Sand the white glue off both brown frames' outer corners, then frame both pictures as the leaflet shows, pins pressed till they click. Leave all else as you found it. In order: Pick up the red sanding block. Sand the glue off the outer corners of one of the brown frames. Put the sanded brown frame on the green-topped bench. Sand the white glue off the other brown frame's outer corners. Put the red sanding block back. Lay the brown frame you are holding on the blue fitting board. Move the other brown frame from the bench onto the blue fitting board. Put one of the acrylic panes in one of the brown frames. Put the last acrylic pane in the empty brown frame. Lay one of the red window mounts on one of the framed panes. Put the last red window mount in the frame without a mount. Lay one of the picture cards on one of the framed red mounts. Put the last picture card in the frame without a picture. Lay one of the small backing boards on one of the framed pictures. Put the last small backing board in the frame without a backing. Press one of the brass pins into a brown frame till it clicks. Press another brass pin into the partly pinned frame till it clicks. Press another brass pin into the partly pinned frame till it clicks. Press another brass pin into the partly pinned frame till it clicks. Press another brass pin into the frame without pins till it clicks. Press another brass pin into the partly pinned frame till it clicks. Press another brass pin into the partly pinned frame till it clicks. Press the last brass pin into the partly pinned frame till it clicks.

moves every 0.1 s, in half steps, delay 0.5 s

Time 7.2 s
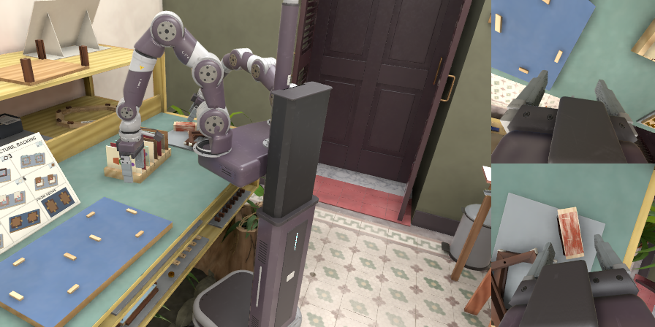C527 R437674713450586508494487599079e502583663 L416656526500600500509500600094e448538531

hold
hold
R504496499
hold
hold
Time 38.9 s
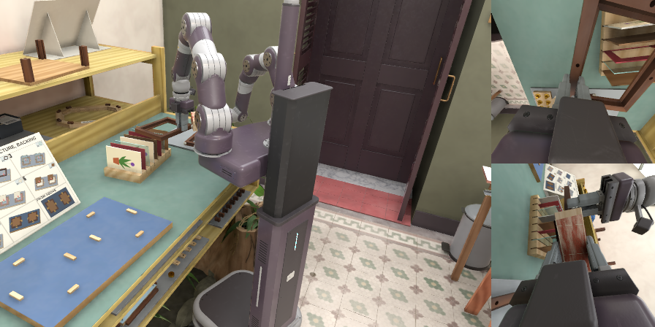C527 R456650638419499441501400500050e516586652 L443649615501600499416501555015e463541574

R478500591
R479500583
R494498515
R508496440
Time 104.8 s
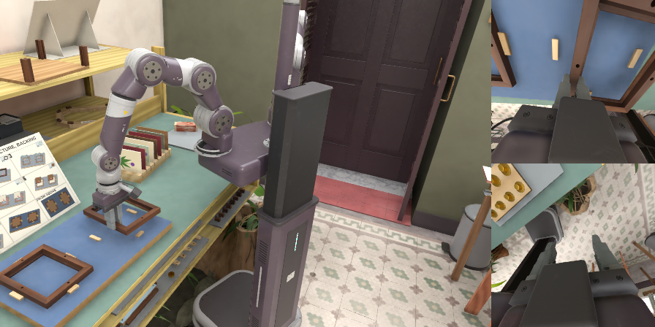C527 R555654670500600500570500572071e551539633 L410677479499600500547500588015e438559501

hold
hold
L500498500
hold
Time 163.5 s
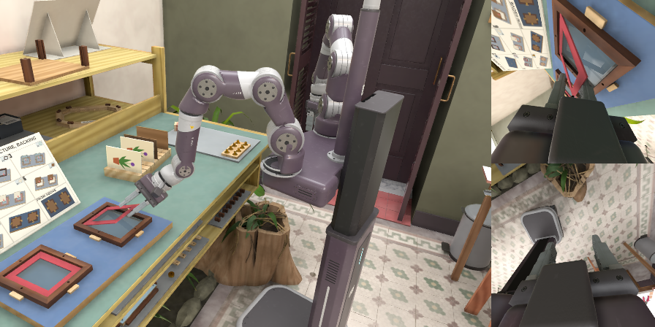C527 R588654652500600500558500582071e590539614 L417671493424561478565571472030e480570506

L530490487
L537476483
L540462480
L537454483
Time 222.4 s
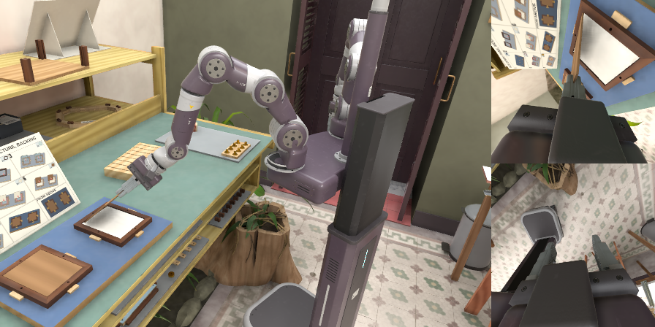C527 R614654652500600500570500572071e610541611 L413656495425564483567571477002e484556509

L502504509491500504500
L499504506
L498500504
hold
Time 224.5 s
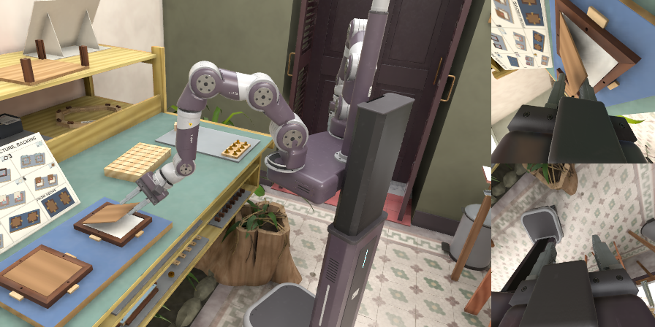C527 R614654652500600500570500572071e610541611 L417669494423560478564571472030e478567509

L524498489
L529488489
L538476484
L541462482
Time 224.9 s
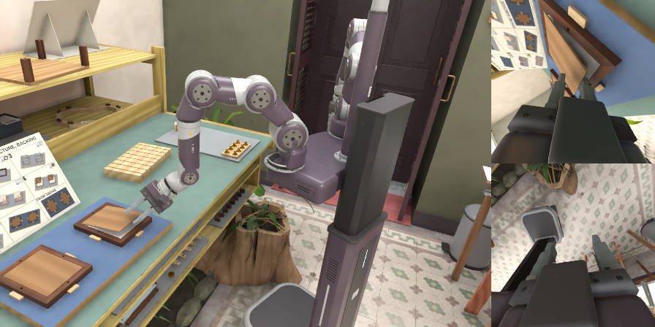C527 R614654652500600500570500572071e610541611 L421675492423560478564571472030e476573507

L538452481
L526460488
hold
L502496499
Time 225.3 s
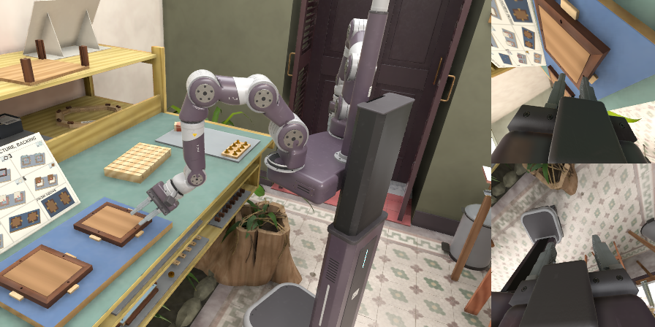C527 R614654652500600500570500572071e610541611 L427674490423560478564571472030e477572504

hold
L500498500
B502502496
B509506485
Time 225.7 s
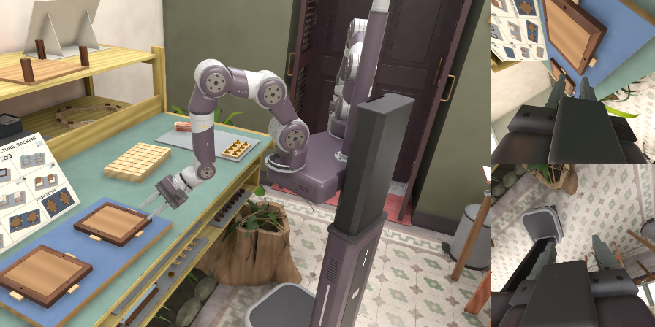C527 R615654652500600500570500572071e610541611 L434666487423560478564571472030e483563501

B519512469
L494502502499500498500 B529517454
B537521442
B541523435
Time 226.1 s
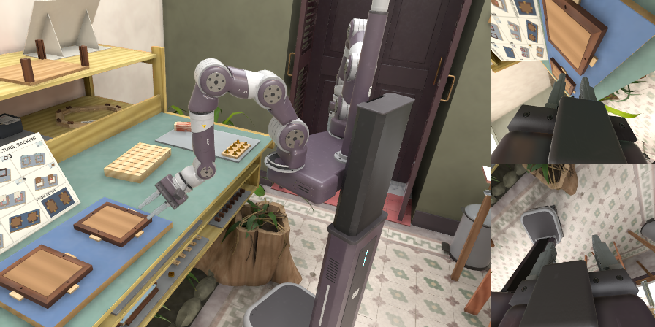C527 R614654652500600500570500571071e610541611 L433666487423560478564571472030e484563501

B543524432
B543524431
B539521437
B533518446
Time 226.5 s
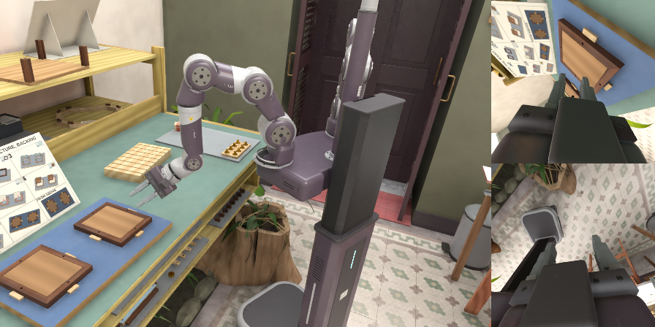C527 R616654650500600501577500564071e607541611 L418665506421560486561571465030e472563512

B525514460
L506496498 B515509476
hold
hold
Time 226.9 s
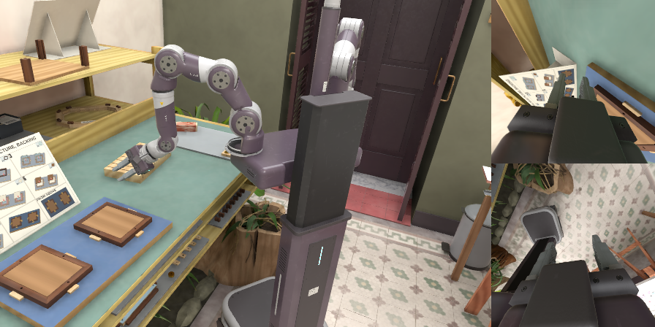C527 R616654648500600500588499547071e601541611 L393666547421561502553571453030e449563541

hold
hold
hold
hold
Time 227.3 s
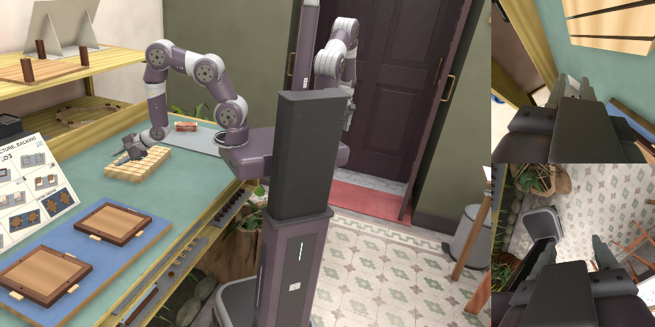C527 R617655648501600500593499537071e597541612 L385666570421561510548571448030e437563562

hold
hold
L518500511509496496490
L537502530519492488500
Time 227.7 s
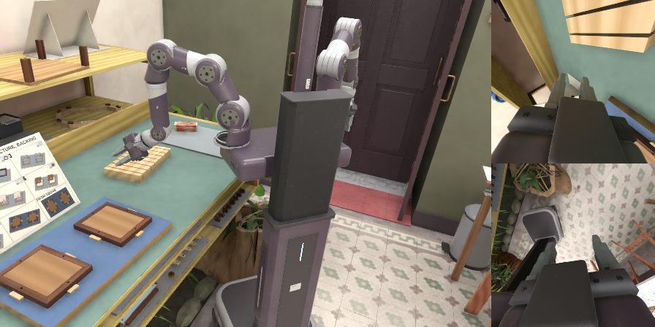C527 R618654647500600500593500537071e597541612 L386666569421560510547571448030e437563562

L561504552530488480500
L584506572540484473500
L600508585547480465500
L607508587547478463500
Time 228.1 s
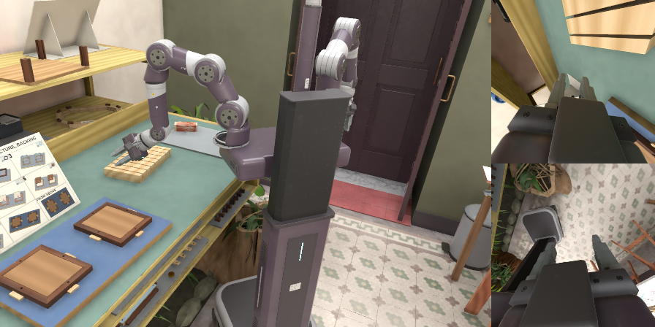C527 R618654647500600500593500537071e597541612 L386666569421561510548571449030e437563562

L608510589542478459500
L610510591537478455500
L608508589531480455500
L611508589527480455500
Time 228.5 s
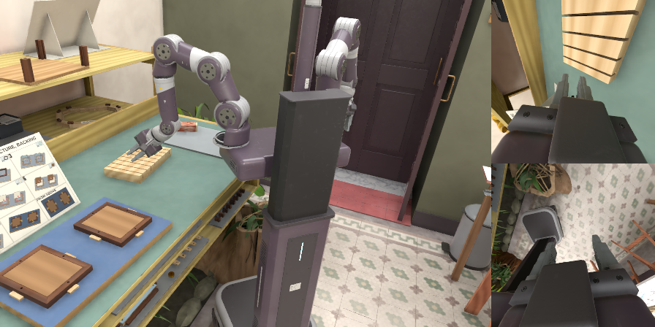C527 R618654647500600500593499537071e597541612 L400667582430569519564572472020e442559569

L610508588519478456500
L609508586514478455500
L609508586509476456500
L609508586503474458500
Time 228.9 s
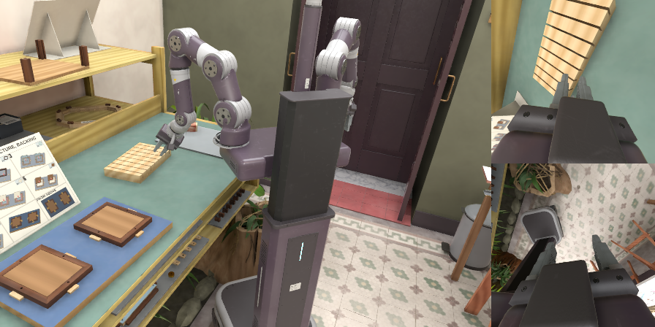C527 R618655647500600500593499537071e597541612 L423669602449580531585552504020e452555582

L609508583499472458500
L606506579496470461500
L586504566495472469500
L565504551492478479500
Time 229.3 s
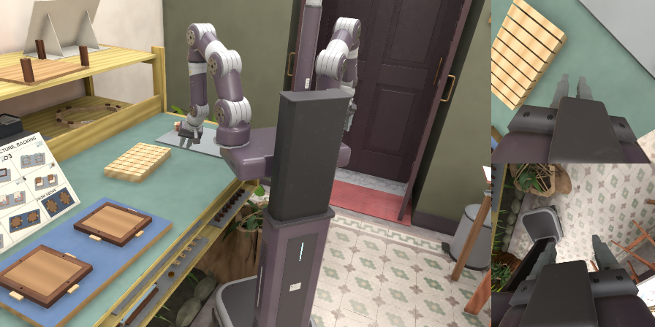C527 R618655648500600500593499537071e597541612 L447671621471589535594521525020e465552594

L554504542491480484500
L555502541492480486500
L563504545492476489500
L565502547491476492500
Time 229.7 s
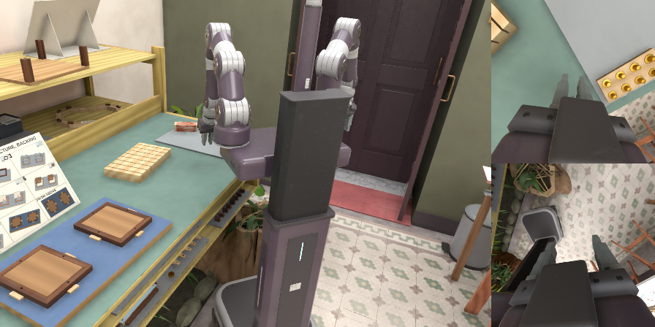C527 R618655648500600500593500537071e597541612 L470673638490595529589496546020e479552604

L565502547490474493500
L575504557486466491500
L588506569483454490500
L587510567482454493500
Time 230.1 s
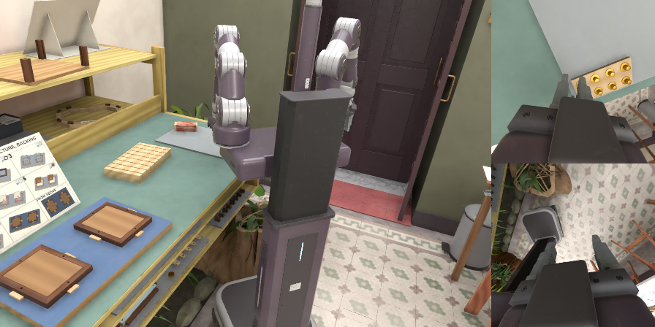C527 R618655648500600500593500537071e597541612 L481674648496598521579490560020e486554609

L577516557485460496500
L550518537490472497500
L525516517498484497500
L508510504500494497500
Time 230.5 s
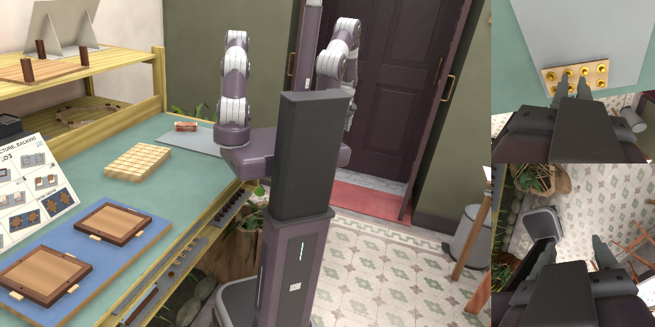C527 R618655648500600500593500537071e597541612 L497675660498599511562493578020e496559616

hold
hold
hold
L499506498
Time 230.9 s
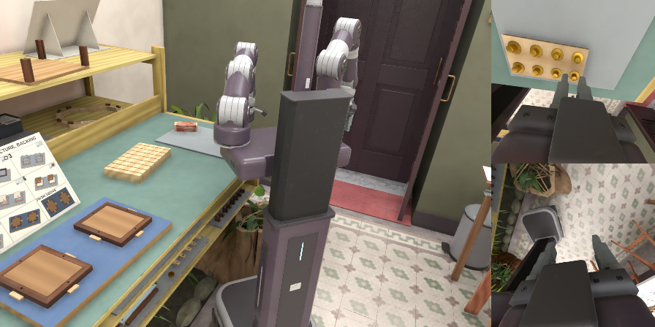C527 R618655648500600500593500537071e597541612 L511679671499600500540501592020e505570624

L500516497
L501526494
L499530496
L500526497
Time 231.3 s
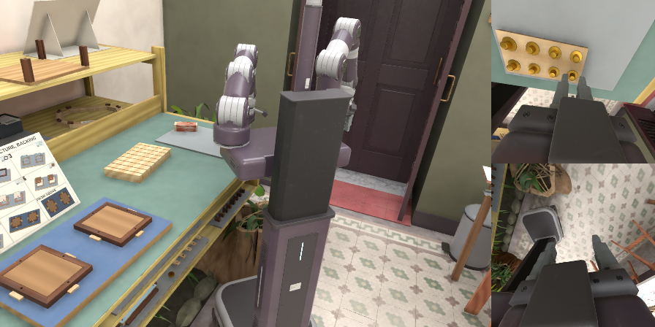C527 R618655648500600500593500537071e597541612 L512680672500600500539500592020e506572625

L500516497
L499508496
hold
hold
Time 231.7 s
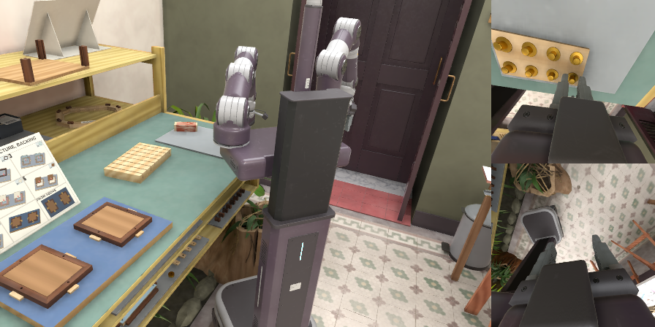C527 R618655648500600500593500537071e597541612 L512684671500600500539500592020e506574626

L498502497500500500480
hold
hold
hold
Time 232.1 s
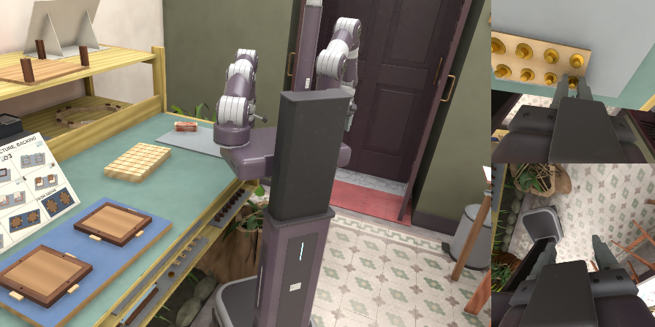C527 R618655648500600500593500537071e597541612 L512687671500600500539500592021e506577627

hold
hold
L499490498
L498478497
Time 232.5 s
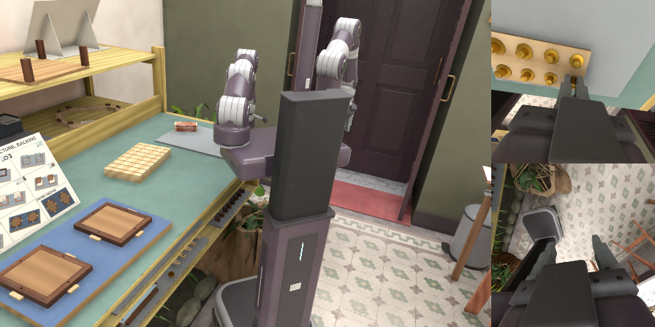C527 R618655648500600500593500537071e597541612 L512687671500600501539500592012e506577627

L496470495
L492468489
L474466475
L452464456
L429472431
L411482414
L405490409
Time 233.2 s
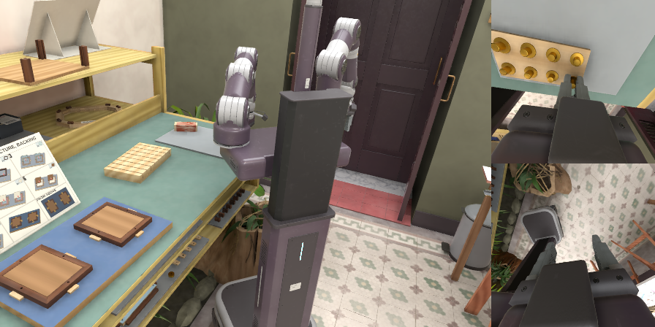C527 R618655648500600500593500537071e597541612 L512683671500600500539500592012e506574625

L402492406
L401494404
L404494404
L404494404
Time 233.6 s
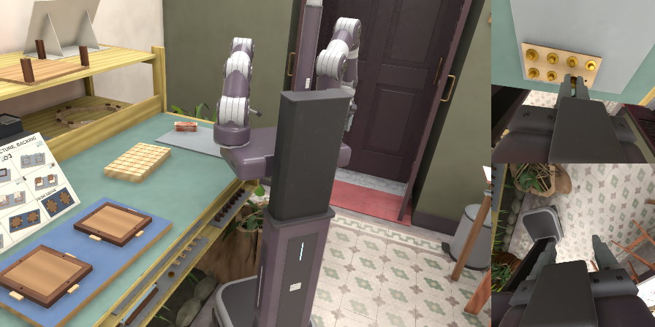C527 R618655648500600500593500537071e597541612 L502677662500600501539499592012e500564620

L402492406
L402494406
L402494406498500501500
L404494404
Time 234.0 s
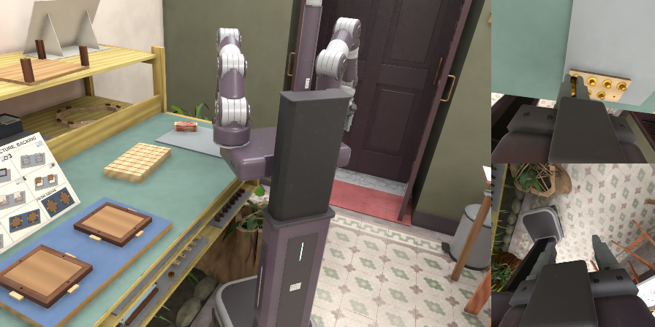C527 R618655648500600500593500537071e597541612 L481675643500600501539499592012e486556612

L407494405
L411494400
L416494393498500501500
L428494389
